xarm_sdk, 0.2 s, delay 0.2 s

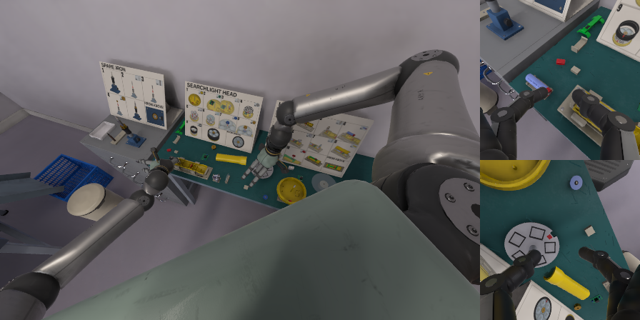R 399 -262 112, 2 13 -99, -32 94 12, 48, tips 0 -34 144, 23 102 129, 0 32 146, -23 102 129. L 647 139 90, 81 -4 -58, -9 -99 -7, 31, tips 0 25 145, 23 -102 129, 0 -23 147, -23 -102 129. Base. Head -23 57. Camera 118 -28 748, 49 -21 -84, -39 -92 0
right.set_servo_cartesian([399.0, -261.8, 111.5, 173.3, 3.6, -161.9])
right.set_gripper_position(324)
right.move_thumb(0.0, -33.9, 144.5)
right.move_index(23.0, 102.2, 129.4)
right.move_middle(0.0, 31.9, 146.3)
right.move_ring(-23.0, 102.3, 129.2)
left.set_servo_cartesian([647.1, 138.9, 89.5, -173.4, -53.9, -10.6])
left.set_gripper_position(206)
left.move_thumb(0.0, 25.1, 145.1)
left.move_index(23.0, -102.3, 129.0)
left.move_middle(0.0, -23.2, 146.9)
left.move_ring(-23.0, -102.3, 129.0)
base.move(0.0, 0.0, 0.0)
head.move(-23.3, 57.4)

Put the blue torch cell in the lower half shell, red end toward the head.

right.set_servo_cartesian([399.2, -262.1, 111.3, 173.2, 3.6, -161.9])
right.set_gripper_position(328)
right.move_thumb(0.0, -34.1, 144.5)
right.move_index(23.0, 101.9, 129.8)
right.move_middle(0.0, 32.7, 146.2)
right.move_ring(-23.0, 101.8, 129.3)
left.set_servo_cartesian([660.3, 153.7, 82.8, -174.1, -53.8, 6.5])
left.set_gripper_position(207)
left.move_thumb(0.0, 25.2, 145.1)
left.move_index(23.0, -102.1, 129.2)
left.move_middle(0.0, -23.7, 146.9)
left.move_ring(-23.0, -102.1, 129.2)
base.move(0.0, 0.1, 0.0)
